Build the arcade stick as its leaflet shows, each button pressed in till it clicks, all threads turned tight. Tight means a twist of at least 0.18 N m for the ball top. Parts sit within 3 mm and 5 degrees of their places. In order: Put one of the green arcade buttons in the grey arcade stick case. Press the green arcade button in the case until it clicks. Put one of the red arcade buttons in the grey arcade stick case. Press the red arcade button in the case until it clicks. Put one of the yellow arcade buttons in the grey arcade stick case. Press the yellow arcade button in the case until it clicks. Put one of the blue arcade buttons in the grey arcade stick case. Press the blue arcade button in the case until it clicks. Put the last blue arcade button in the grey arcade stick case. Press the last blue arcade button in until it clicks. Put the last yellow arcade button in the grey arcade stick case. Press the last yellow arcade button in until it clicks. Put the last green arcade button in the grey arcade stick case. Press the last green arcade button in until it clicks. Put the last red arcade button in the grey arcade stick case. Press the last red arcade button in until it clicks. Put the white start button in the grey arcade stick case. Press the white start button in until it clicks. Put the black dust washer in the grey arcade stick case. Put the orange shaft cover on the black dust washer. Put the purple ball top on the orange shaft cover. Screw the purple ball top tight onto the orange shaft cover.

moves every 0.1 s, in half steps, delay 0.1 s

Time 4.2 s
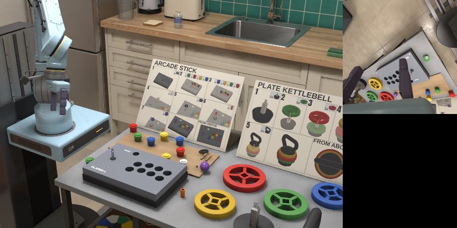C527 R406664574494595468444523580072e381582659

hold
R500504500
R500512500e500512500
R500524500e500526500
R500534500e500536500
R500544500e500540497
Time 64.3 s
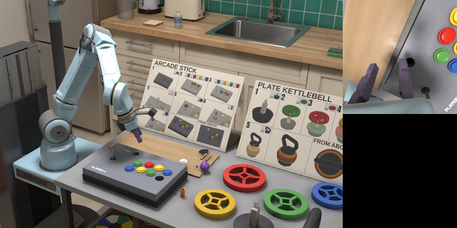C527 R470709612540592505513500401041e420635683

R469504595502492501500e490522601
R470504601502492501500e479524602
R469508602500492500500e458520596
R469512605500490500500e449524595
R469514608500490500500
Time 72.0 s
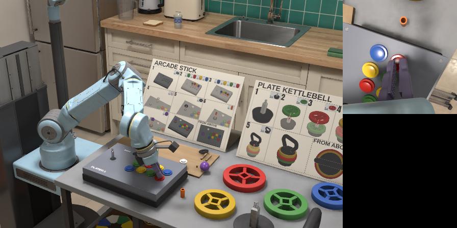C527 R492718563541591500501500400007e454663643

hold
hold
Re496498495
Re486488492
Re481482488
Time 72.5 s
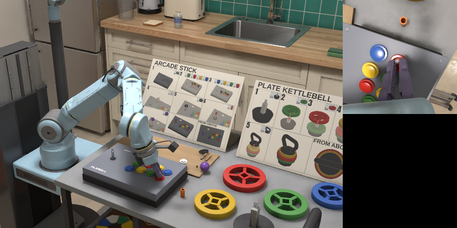C527 R492718563541591500500500400007e452661642

Re478480486
Re478482486
Re484488488
hold
hold
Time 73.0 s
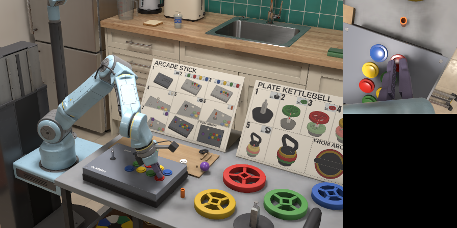C527 R492718563541591500500500400007e446655639

R502518501500500503503
R504502505500502503500e510506510
R508482516500506503516e513506525
R518468545502514501500e511496554
R527464566500522500516e507486579
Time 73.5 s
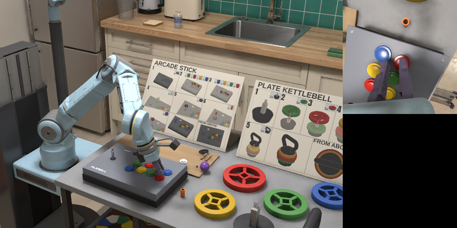C527 R493714568540592498495500400023e448655646

R534482580498524499500
R534502583498524499500
R535514585500526500500
R531518580501524498500
R525518565500520497500e506514571
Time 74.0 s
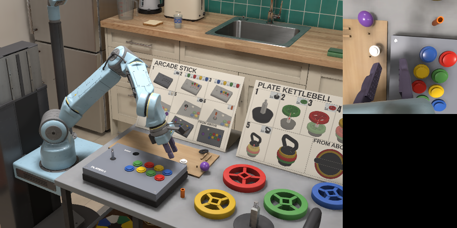C527 R503714590539591489472500404034e452657671

R520516546498514499500
R512510524
R504504508500502500500
hold
hold
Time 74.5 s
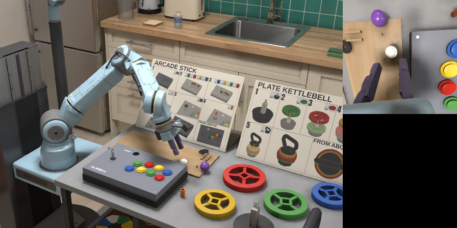C527 R505716597539591485465500406034e452658678

R508526499
R517548498
R521554496
R516542495500500500497
R511524499
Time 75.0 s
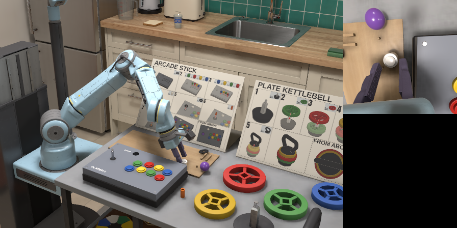C527 R509726596539591486465500406032e458664677

R505508504
R502500504
hold
R500500500500500500486
hold
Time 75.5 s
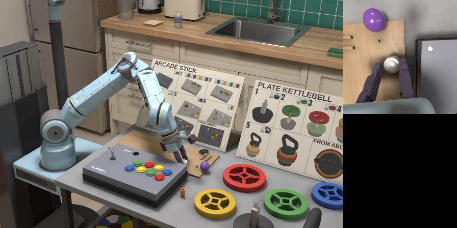C527 R510727596539591486465500406027e458665677

hold
hold
hold
hold
R500478500
R497456500
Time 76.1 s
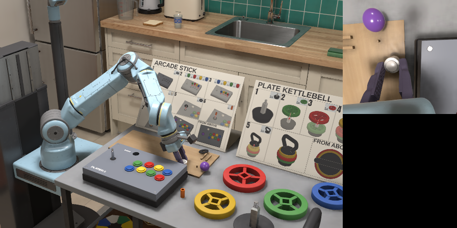C527 R510726596539591486465500406026e458665677

R478444503
R455446503e459452506
R432456503
R418468504
R413478508
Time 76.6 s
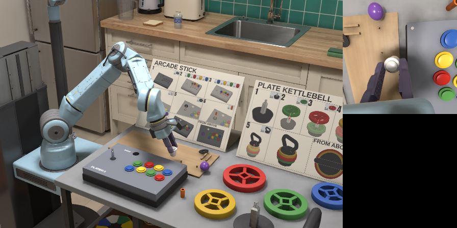C527 R496713597539591485466500406026e447653679

R408482507
R409490506
R411494507502502501500e442460506
R417500506
R431506504
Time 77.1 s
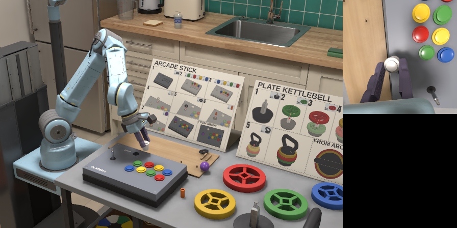C527 R472710599539591485465500406026e431641682

R459514504
R484516501
R500512500
hold
hold
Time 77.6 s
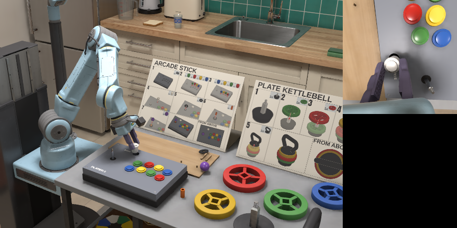C527 R466712599539591485465500406026e429640682

R503504500
R504510501
R502520501
R499526502
R500524500
R500520500
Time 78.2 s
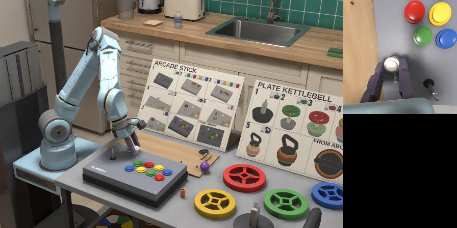C527 R467717600539591486465500406026e432641681

R500510500
hold
hold
R500500497500500500510
R500498497500500500505
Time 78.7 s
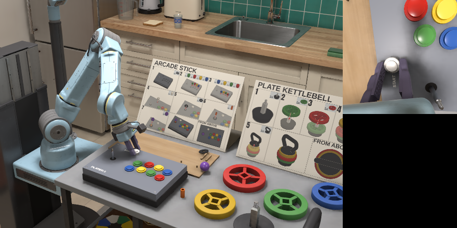C527 R467719600539591486465500406027e432642681

R500488497
R502480501
R504484505
R508494509500500500477
R511500509
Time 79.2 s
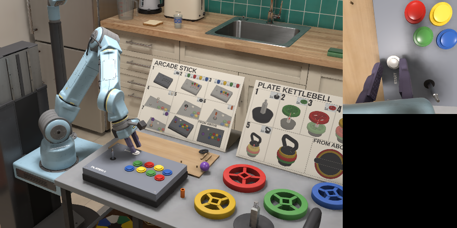C527 R468716600539591485465500406025e431641682

R508504506
R503510502
R502516501
R500516500
R499520502
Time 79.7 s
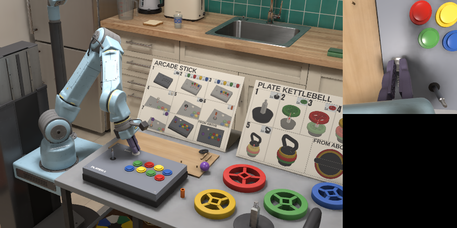C527 R469717601540591485464500407007e432642683

hold
hold
Re501502496
Re484488485
R499520502e467476474
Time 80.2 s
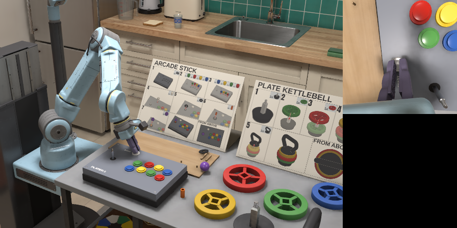C527 R469717601540590485464501407007e430640681

Re459472468
R500520503e460474466
Re463478466
Re464482465
Re469484465
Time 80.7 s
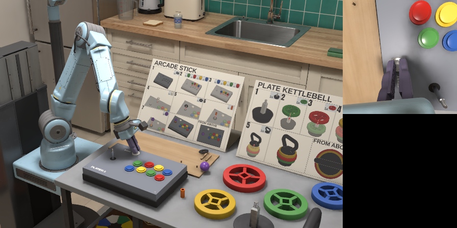C527 R469717601540590485464501407008e416632672

Re472488468
Re476490469
Re479492471
Re484494472
Re489498479
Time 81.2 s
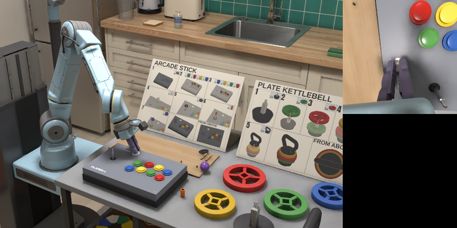C527 R468717601540590485464501407008e407628664

hold
hold
R505518504498498503506
R524512511498496503500
R551504522498494503527e543514526
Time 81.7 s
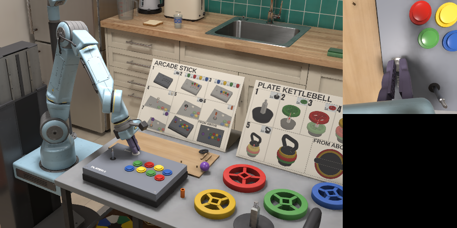C527 R469717601540591485465500406012e406628663

R584504535493490502500e561520535
R597500538489488501522e564524535
R599500536490486500500
R602504542490484500500
R599506539490486500500
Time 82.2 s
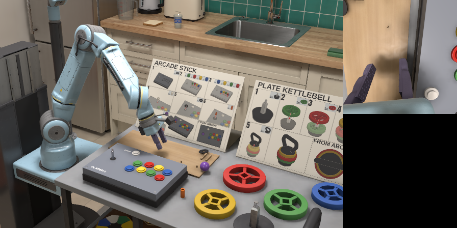C527 R495718612540590483476492403046e424636673

R602508542489486501500e563538529
R600510540489484501500
R599510539490484500500
R581510533492488501500
R562508525494492501500
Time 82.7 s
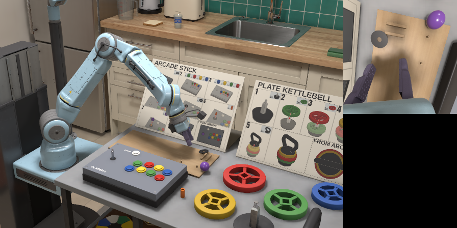C527 R521721622541589480490483402046e440647680

R533504513
R509500502498498499500
hold
hold
R511522493
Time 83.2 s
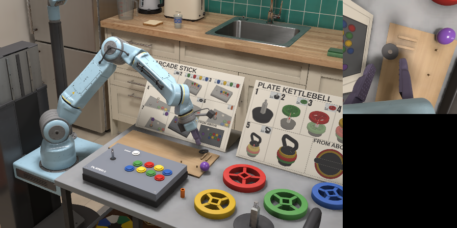C527 R525721624542589479492481402046e443650681

R521542489e534532499
R524546488e536534500
R516534492500500500496e529528502
R508520496
R504508505
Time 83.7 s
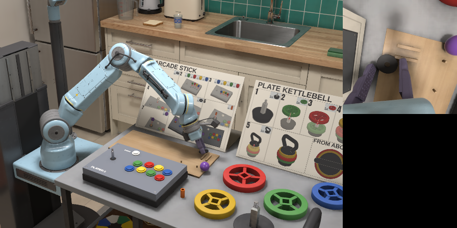C527 R530731622541589479491481402042e450657681

hold
hold
R500500500500500500490
R500500500
hold
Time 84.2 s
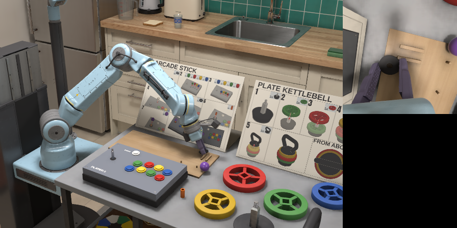C527 R530731622541589480492481402035e450657682

hold
hold
R500500500500500500496
hold
hold
R498480499
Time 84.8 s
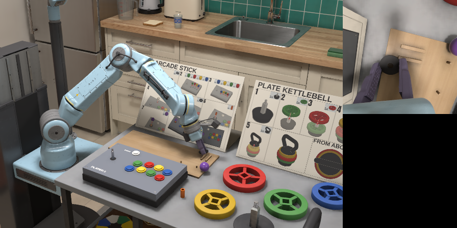C527 R530731622541589480492481402035e450657682

R492458497
R465452486502504501500
R434460474504510501500
R413466468506514502500e447450487
R404472463508514503500
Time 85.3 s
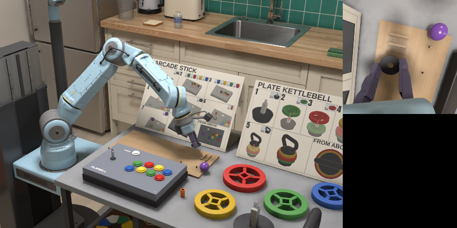C527 R518720617540589479486484402035e441648681

R401476461509516505500
R400478463508516506500
R400480463506518505500e445464485
R401480461508518503500
R400480460508516503500
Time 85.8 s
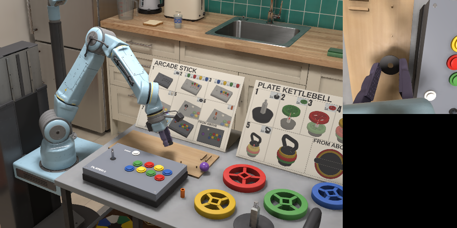C527 R490713607534592480471490405035e426637676

R403482462506516505500
R401482464505518506500e448474482
R398482461506518505500e445474480
R400482460505516504500e449480481
R401484461505516504500e451484482
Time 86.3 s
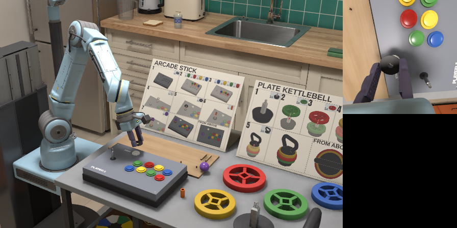C527 R462708596527594481457494410035e410630671

R409484464505516504500e457486484
R421488469504514505500e467490487
R451500482502508504500
R485510493
R501510498500502500500
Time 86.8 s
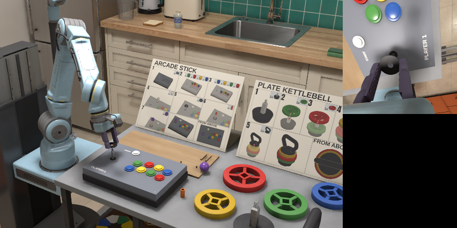C527 R446707590523595481449495414035e403628668

hold
R500500500500500500500
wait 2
R502506501
R500514503
R499518502
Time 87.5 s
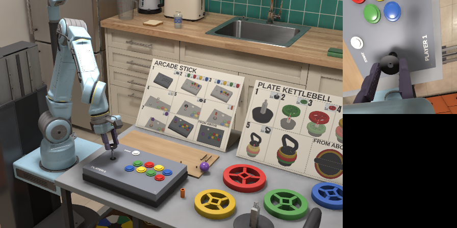C527 R446708590523595481448496415035e404628668

R500518500
R501514498
R501510498
R500506503
R499504504
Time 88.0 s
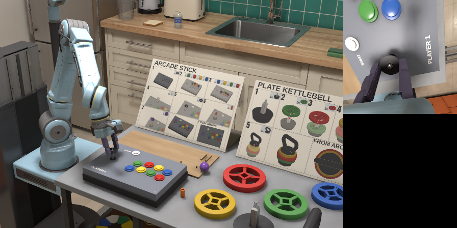C527 R446712590523595481448495415035e406628667

R497502500
R497502498
R500504497
R501504498
R500508500
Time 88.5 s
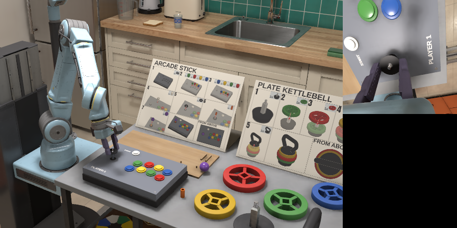C527 R446713590523595481448496415035e406628667

R499514502
R500518500
R500520500
R500518500
R499514502
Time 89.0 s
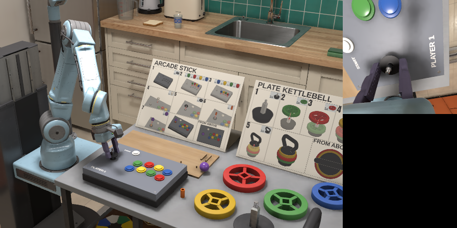C527 R446718590523595481448495415035e409629666

hold
hold
hold
R498500499500500500510
R498496496500500500509
R498474496e482494501
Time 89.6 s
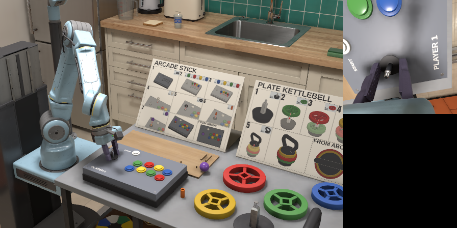C527 R446719590523595481448496415037e409629666

R504450495500500500496e478494508
R531452483502500501500e531510509
R564468466502498501489e579528496
R584486454503498502500e596538478
R589494450503500502492e595544463
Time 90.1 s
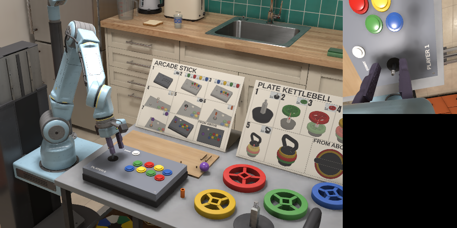C527 R455709585523596482449496414028e420633665

R592502450503498502500e589548458
R591506452503498502500e581552454
R592510450503498502500e576556448
R594512451e569558444
R592514450503498500500e571568444
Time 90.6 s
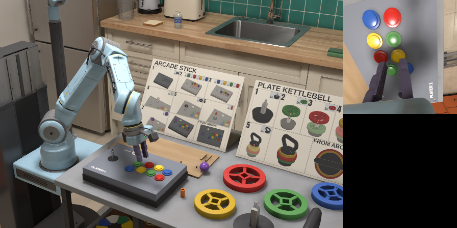C527 R480710571520597486450498413024e442648651

R591518452504498501500e573578443
R588526452e559578437
R584532454502498501500e552586437
R564536464e553588455
R544538476503498500500e551586474
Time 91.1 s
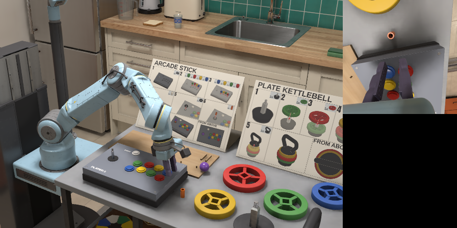C527 R503717559518598489451500413024e458670636

R523524490e533556490
R508510496
R502498501498500499500
hold
R500502500
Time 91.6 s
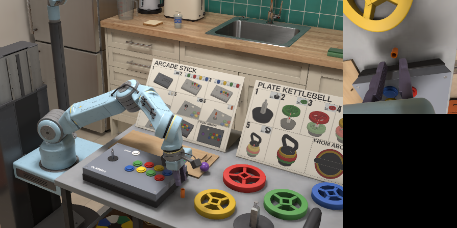C527 R507721557518598490452500412024e462678634

R503520500
R506542502
R507548501
R507538498500500500495
R504522498
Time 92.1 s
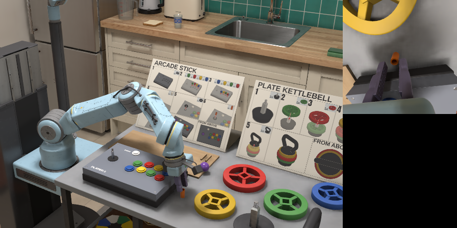C527 R509729557518598490452500412024e465682635

R502508501
R500500503
hold
hold
R500500500500500500489
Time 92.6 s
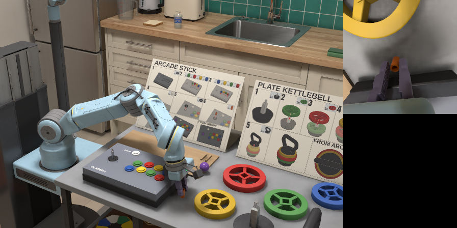C527 R509731557518598490452500412019e465682636

hold
hold
hold
hold
hold
R500480500
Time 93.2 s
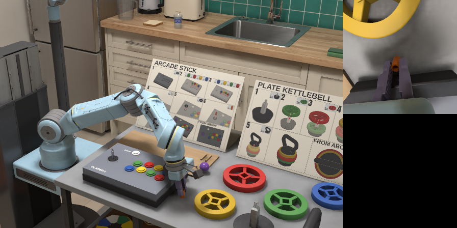C527 R509731557518598490452500412013e465682636

R499454502
R489428504
R479412511
R455414526500502500500e468436528
R435424538e465426551
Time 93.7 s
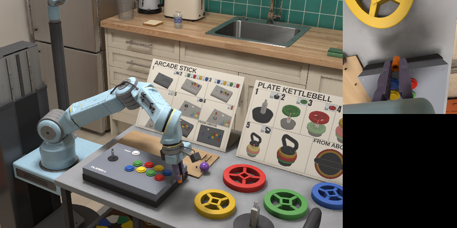C527 R504712560519598490451500413013e460672638

R419442549502502501500e466428567
R409460551e462432572
R405474553502502501500e458438574
R404484555e453442573
R402492558500502503500e450446570
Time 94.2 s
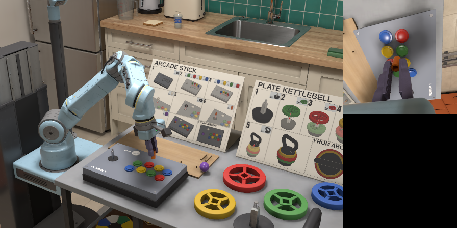C527 R480701573519598490450501413013e449653657

R399498558500502503500
R402502558
R403506556502502501500
R408510553
R419514546
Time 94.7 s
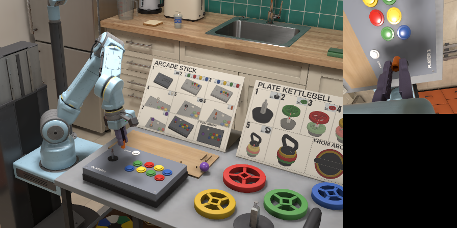C527 R453701588518598490449501414013e434642674

R451516527
R484514511499502502500
R500510500
hold
hold
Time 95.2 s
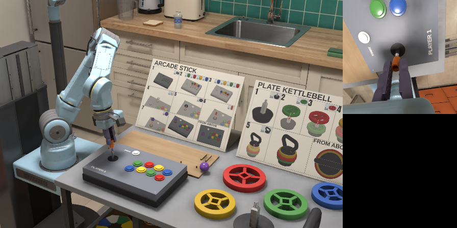C527 R447704592518598489448500415013e432641678

hold
R500504503
R500510503
R500514503
R500516500e498500496
R500520500
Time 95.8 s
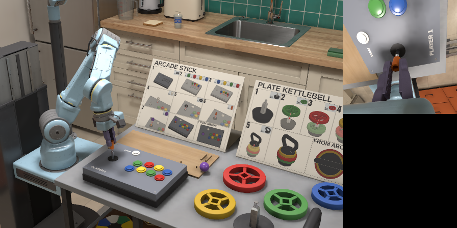C527 R447707593518598489448500415013e432641678

R500522500
R502528501
R502540501
R500540500
R499530502
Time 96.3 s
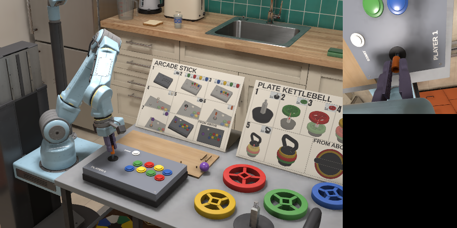C527 R447713592518598489448500415013e435643677

hold
hold
R496504502
R496504502
R496504502502500501511
R496504499
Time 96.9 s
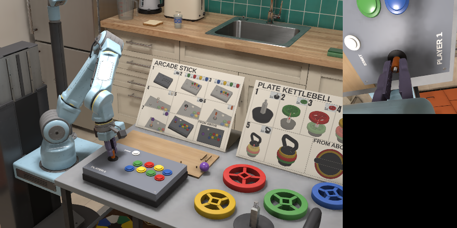C527 R448716592518598489448500415013e436643676

R494498498
R497466498
R500434497498496499506
R506418499496478502500
R514412501495458506510
